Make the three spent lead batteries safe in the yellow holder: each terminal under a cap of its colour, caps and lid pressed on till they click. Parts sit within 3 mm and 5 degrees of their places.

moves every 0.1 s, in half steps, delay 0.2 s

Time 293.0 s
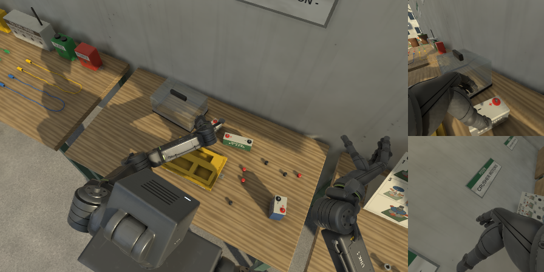C559 R598642333503487599600504498081t513490603i518589604m503590605r489590602l476588586e595695238 L507769427539583539569502427063t513499605i518423605m503423605r490422602l476421590e441729354

L510544508
L507538507
L505524504
hold
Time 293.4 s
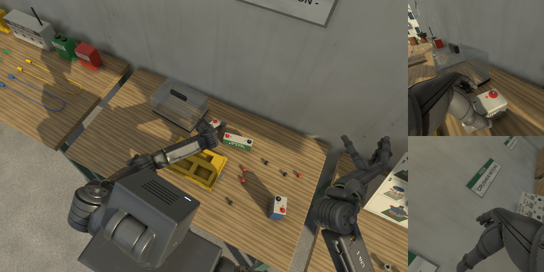C559 R598642333503487599600504498081t513490603i518589604m503590605r489590602l476588586e595695238 L509777428539584539569502427063t513499605i518423605m503423605r490422602l476421590e445730352

hold
L497500499t500498500i500503500m500503500r500503500l500502501
Lt500492500i500509500m500508500r500508500l501508502
Lt500489500i500512500m500512500r500512500l501512501
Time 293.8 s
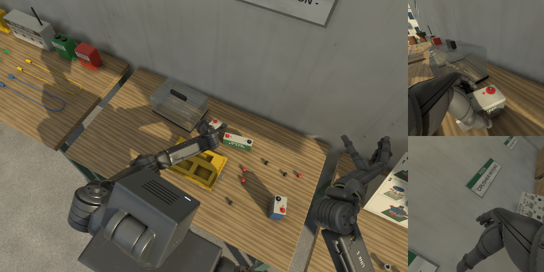C559 R598642333503487599600504498081t513490603i518589604m503590605r489590602l476588586e595695238 L510780428539583539569502427063t513499605i518423605m503423605r490422602l476421590e448729352

Lt500489500i500512500m500512500r500512500l500512500
Lt500490500i500511500m500511500r500511500l500510500
Lt500494500i500501500m500501500r500505500l500504500
Lt501488498i500505499m500502499r500501500l500502500
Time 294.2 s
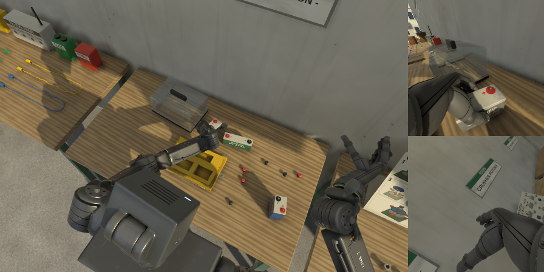C559 R598642333503487599600504498081t513490603i518589604m503590605r489590602l476588586e595695238 L510780429539583539569502427042t513489605i518434605m503434605r490434602l477433592e448729352

Lt502474494i500511498m500504498r500503499
Lt503465488i499518495m500509497r500505499
Lt502466489
L494498499t502465487i499521494m500512497l500505500
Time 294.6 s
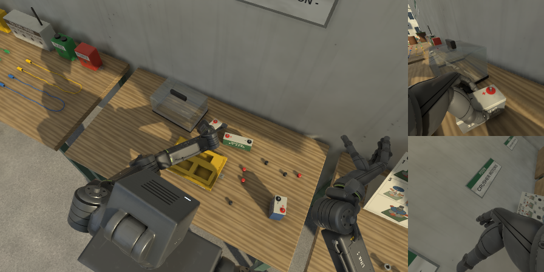C559 R598642333503487599600504498081t513490603i518589604m503590605r489590602l476588586e595695238 L510780428539584539569502427038t513487605i518436605m503436605r489437602l477438592e448729352

Lr501505499l500504500
Ll500502500
Lt501464487i501521495m501511497
hold
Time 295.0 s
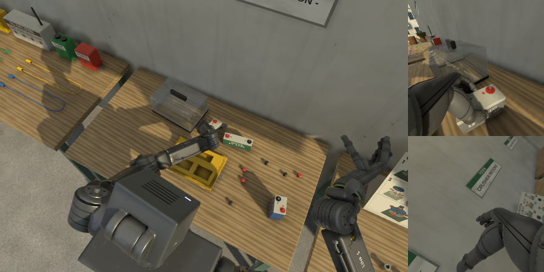C559 R598642333503487599600504498081t513490603i518589604m503590605r489590602l476588586e595695238 L510780428539584539569502427037t514486605i516436605m503437605r489438602l477440592e448729352

L497488499500504500500t500466488i500520495m501510497
L496466500500512500500t500467490i499518496m501509498
L496436500502524499500t500468490r500504499
L496406500502534499500t500469491i500517496e433488529
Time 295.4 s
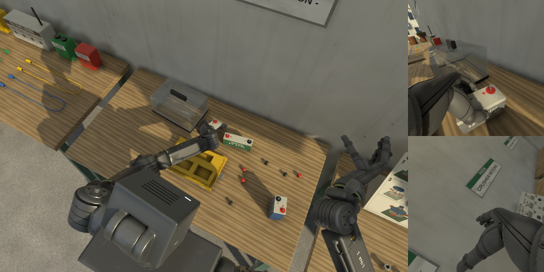C559 R598642333503487599600504498081t513490603i518589604m503590605r489590602l476588586e595695238 L510780428539584539568502427037t514487605i518437605m503437605r490438602l477439592e448729352

L492388495502542499500t500470491r500503499e422480534
L486376490500546500500t500471492i500516496m500509498e418472536
L479380478500548500500t500472493i500515497m500508498e411472531
L466388462500548500500e401474523
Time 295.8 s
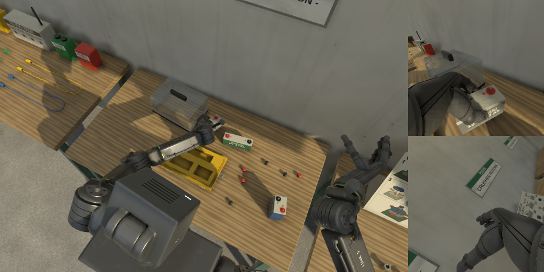C559 R598642333503487599600504498081t513490603i518589604m503590605r489590602l476588586e595695238 L510768429544583533556503417037t513487605i517437605m503437605r489438602l477439592e438728355

L453408445500548500500t501473493r501503500l501501500e390476514
L440432429499548498500i500514497e379478500
L433458417499548498500e374476489
L427482409499548498500t502471492i500515497l500501500e372472478
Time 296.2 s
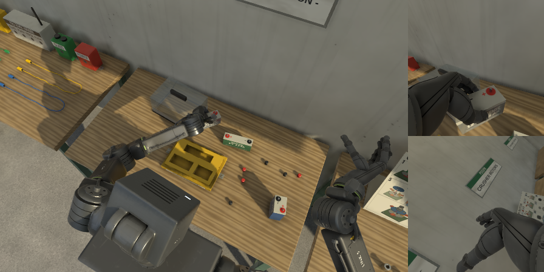C559 R598642333503487599600504498081t513490603i518589604m503590605r489590602l476588586e595695238 L506751423551584520533503406038t512487605i517437605m503437606r489438602l477439592e422725359

L426500407500548500500t502470491i500515496e372466471
L426510407500548500500r500504499e377458467
L429520408500548500500e383450466
L430528410500548500500
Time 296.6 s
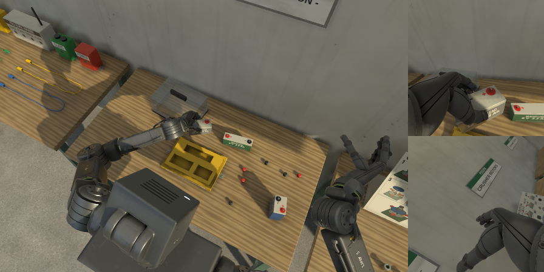C559 R597641333503487599600504498081t513490603i518589604m503590605r489590602l476588586e595695238 L495747410555584506507503400037t512487605i517437606m503437606r490437602l477438592e401721356

L432540413499548498500t503469491i500516496m501509497l500501500
L436554420497548499500
L448568434497546499500
L460576452500544500500
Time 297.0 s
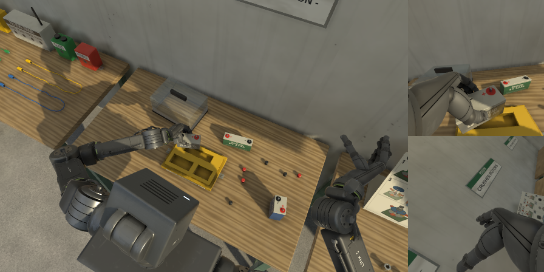C559 R597642333503487599600504498081t513490603i518589604m503590605r489590602l476588586e595695238 L484752395554584492480504402037t512487605i517437605m503437606r490438602l477438592e383713350

L474574471500536500500
L486562485500528500500
L494542494500518500500
L496520498
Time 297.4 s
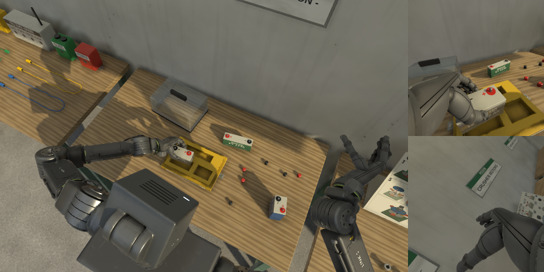C559 R597642333503487599600504498081t513490603i518589604m503590605r489590602l476588586e595695238 L477764385550584479457503410037t512487605i518437605m503437605r490438602l477438592e377708347

hold
hold
hold
hold
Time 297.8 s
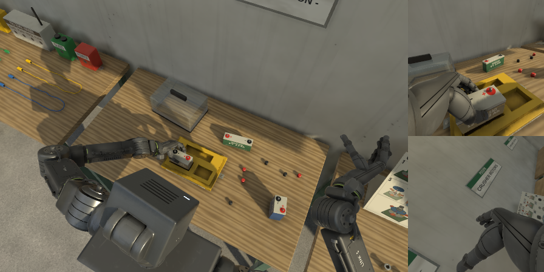C559 R597642333503487599600504498081t513490603i518589604m503590605r489590602l476588586e595695238 L476769385549584475450503414037t512487605i518437605m503437605r490438602l477438592e378708348

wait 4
L501496494
hold
hold
hold
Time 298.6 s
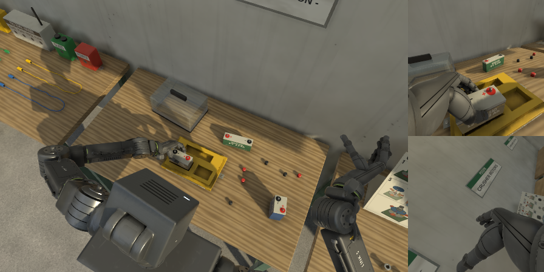C559 R597642333503487599600504498081t513490603i518589604m503590605r489590602l476588586e595695238 L476769385548584475450503414037t512487605i518437605m503437605r490438602l477438592e378708348

hold
L499496498t504468490
L498500501497498499500
L499504503
L499506503
L500508500
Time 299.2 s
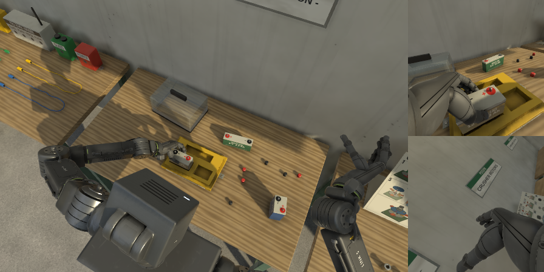C559 R597642333503487599600504498081t513490603i518589604m503590605r489590602l476588586e595695238 L476770385549584474450503414037t513487605i518437605m503437605r490438602l477438592e378708348

L499508498
L498510497
L498508497
L498510497
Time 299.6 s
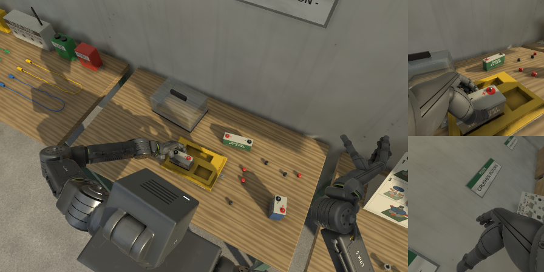C559 R597642333503487599600504498081t513490603i518589604m503590605r489590602l476588586e595695238 L477771385549583474450502413037t513487605i518437605m503437605r490438602l477438592e379709349

L500510496
L501510497
L501508497
L501510497
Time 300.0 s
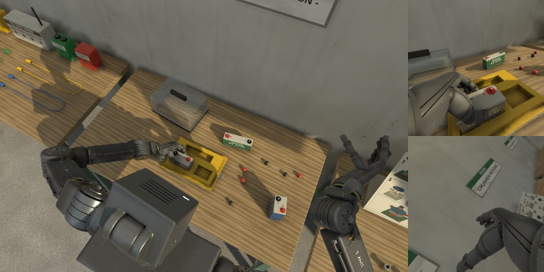C559 R597642333503487599600504498081t513490603i518589604m503590605r489590602l476588586e595695238 L476774385549583474450502413037t513487604i518437605m503437605r490438602l477438592e379710348

L499510498
L499510498
L499508498
L501506497t502469491i500517496
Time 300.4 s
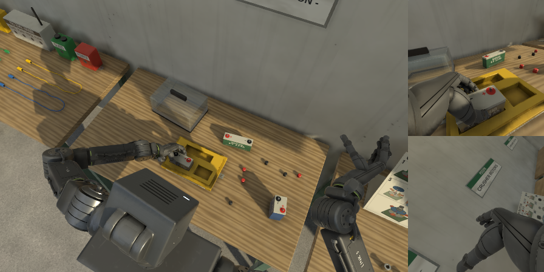C559 R597642333503487599600504498081t513490603i518589604m503590605r489590602l476588586e595695238 L476776385549583474450502413037t513487604i518437605m503437605r490438602l477438592e380711348

hold
hold
hold
hold
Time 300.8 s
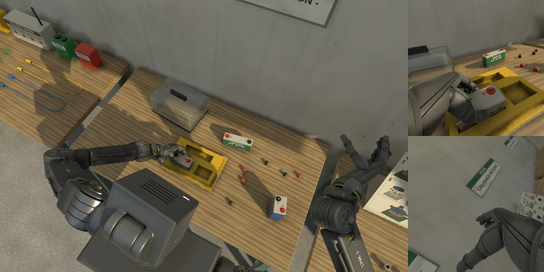C559 R597641333503487599600504498081t513490603i518589604m503590605r489590602l476588586e595695238 L476777385549583474450502413037t513487605i518437605m503437605r490438602l477438592e380712348

L501504497t501484497i499508499m500505499r500502500
L501506497t500499500i500500501m500501500r500501500l499500500
Lt500501500i500499500m500499500r500499500l500499500
L500506496t500501500i500498500m500498500r500498500l500498500
Lt500501500i500498500m500497500r500497500l500497500
Lt500502500i500497500m500497500r500497500l500496500
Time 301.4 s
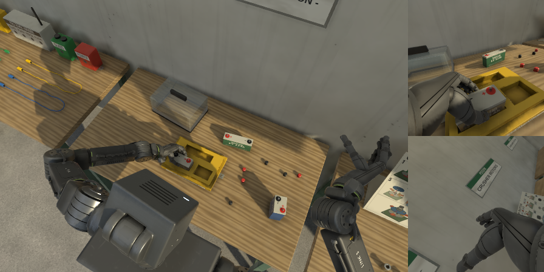C559 R597641333503487599600504498081t513490603i518589604m503590605r489590602l476588586e595695238 L476778385549583474450502413040t513489605i518436606m503436605r490437602l477438592e381712348

Lt500507500i500493500m500492500r500492500l500490500
L499500498i500492500m500492500r500489500l500490500
Lt500504500i500495500m500495500r500488500l500493499
Lr499490499
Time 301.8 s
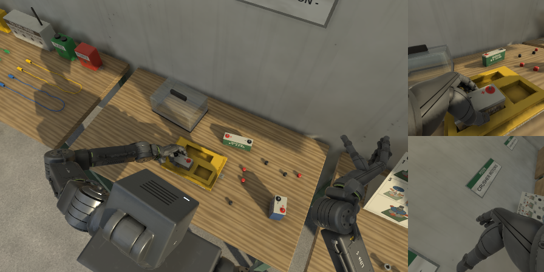C559 R597642333503487599600504498081t513490603i518589604m503590605r489590602l476588586e595695238 L476778385549583474450502413048t513492605i518431606m503432605r490434602l477431592e381712348

Lt500499500
hold
Lr500501500
Lr500505501
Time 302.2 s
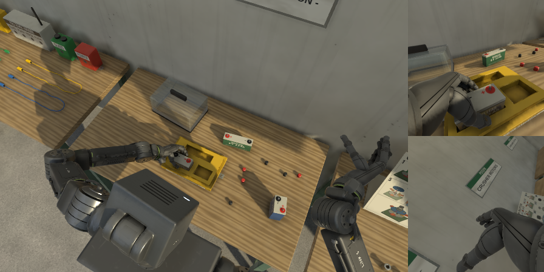C559 R597642333503487599600504498081t513490603i518589604m503590605r489590602l476588586e595695238 L477778385549583474450502413057t513496605i518427606m503427605r489421601l477427592e381712348

hold
Lr500504501
Lr500503500
Lr500503500
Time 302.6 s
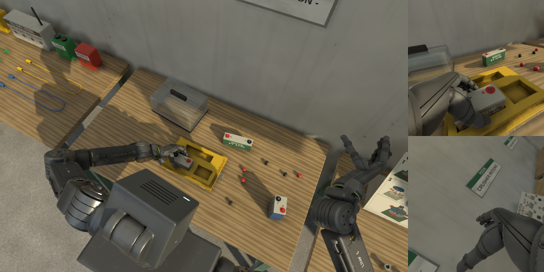C559 R597642333503487599600504498081t513490603i518589604m503590605r489590602l476588586e595695238 L477778385549583474450502413056t513495605i518427606m503427605r489424602l477427592e381712348

L499502498r500503500
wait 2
L496478500
L494456502t500499500m500501500r500502500l500498499
L499432506499498498500t500497500i500499500r500501500
L509426511t500491500i500502500m500503500
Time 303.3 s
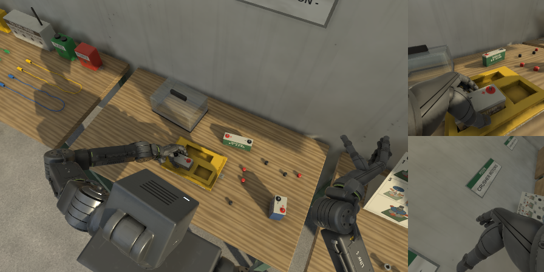C559 R597642333503487599600504498081t513490603i518589604m503590605r489590602l476588586e595695238 L476777385549583474450502413056t513495605i518427606m503427605r490427602l477427592e381712348

L543440522500496496500t499500500i500498500m500500499e521494525
L578460536498492494500t500502500i500501500m500499500l499498499
L604478547497490492500
L616488551497490492500i500501499
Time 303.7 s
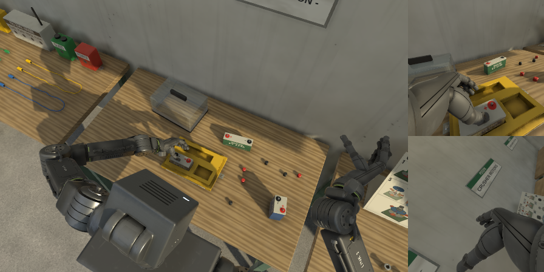C559 R597641333503487599600504498081t513490603i518589604m503590605r489590602l476588586e595695238 L480766388550583475452502412051t513491605i518426606m503428605r490427602l478428592e379708350

L617492553497490492500l499498499
L619494552497490492500
L619496552498488494500
L619496552498488494500
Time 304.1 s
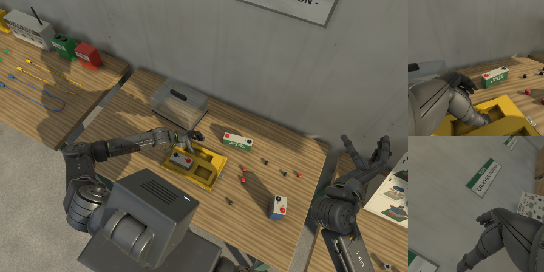C559 R598642333503487599600504498081t513490603i518589604m503590605r489590602l476588586e595695238 L498764396555580476457502410053t513493605i518427605m503427605r490427602l478429593e393716356

L619496552498488494500l500498499
L616498551500490493500
L610502548500490493500
L596508543500490493500
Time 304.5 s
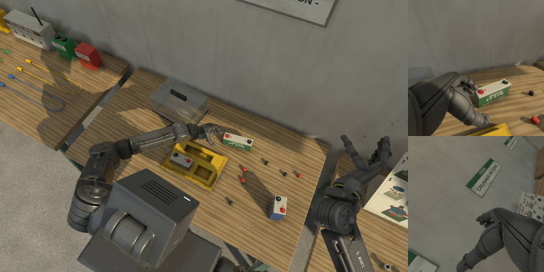C559 R598642333503487599600504498081t513490603i518589604m503590605r489590602l476588586e595695238 L518764405559577477462502407054t513493605i518427605m503427605r490427602l478430593e413722360

L573514532
L549518521500494496500
L525516513
hold
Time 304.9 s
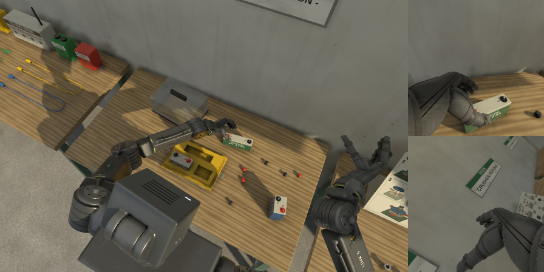C559 R598642333503487599600504498081t513490603i518589604m503590605r489590602l476588586e595695238 L533765412563575480466503406054t513493605i518427605m503427605r490427602l479430593e432722361

hold
hold
hold
hold
hold
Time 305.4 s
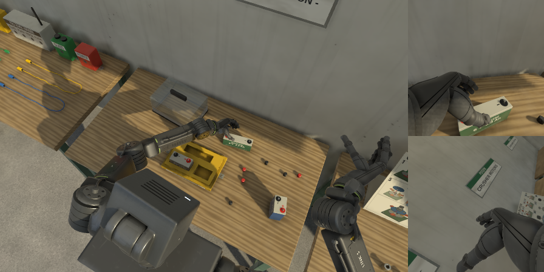C559 R598642333503487599600504498081t513490603i518589604m503590605r489590602l476588586e595695238 L536767413564575480467503405054t513493605i518427605m503427605r490427602l479430593e437722361

hold
hold
L496498498
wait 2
L504514495e512498500
L511532491501500502500e525502494
L517546489e536506489
L517550489e541506486
L517546489e541504486
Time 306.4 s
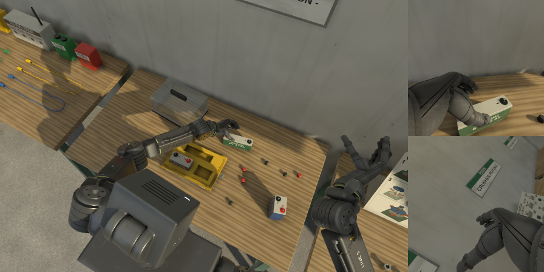C559 R598642333503487599600504498081t513490603i518589604m503590605r489590602l476588586e595695238 L536769413564575480467503405054t513493605i518427605m503427605r490427602l479430593e438723360

L513538491e537502488
L508524495500498500500e528500492
hold
Ll498496499
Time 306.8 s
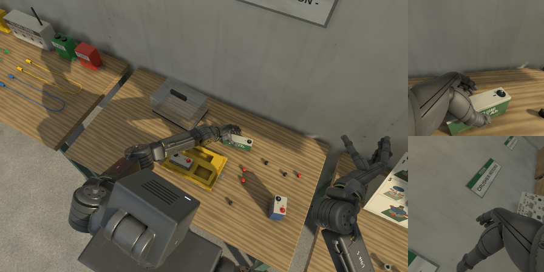C559 R598642333503487599600504498081t513490603i518589604m503590605r489590602l476588586e595695238 L540777411563575480467503406054t513493605i518427605m503427605r490427602l479430593e444724358

Lt500498500i500504501m500503500r500503500l498494498
Lt500492500i500510501m500508500r500509500
Lt500489500i500512500m500512500r500512500
Lt500489500i500511500m500512500r500512500
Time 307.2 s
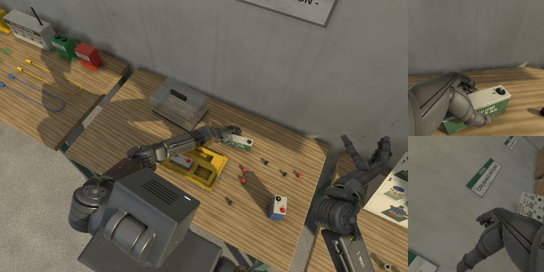C559 R598642333503487599600504498081t513490603i518589604m503590605r489590602l476588586e595695238 L540779411563575481468503405053t513493605i518428605m503428605r490428602l478429593e445724358

Lt500489500m500511500r500510500
Lt500497500i500502500m500501500r500505500
Lt501488497i499507498m500503498r500502499l500498499
Lt502474491i499514496m500506497r500504499l500499500
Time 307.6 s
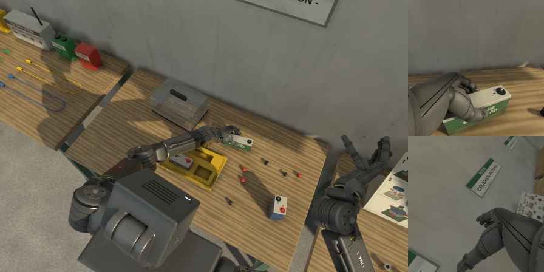C559 R598642333503487599600504498081t513490603i518589604m503590605r489590602l476588586e595695238 L540779411563575481468503405031t513483605i518439606m503440606r490441602l477427592e445724358

Lt503465486i499519494m500509497r500505499
Lr500504499
Lt503465486i500520494m501511497r500505499
hold
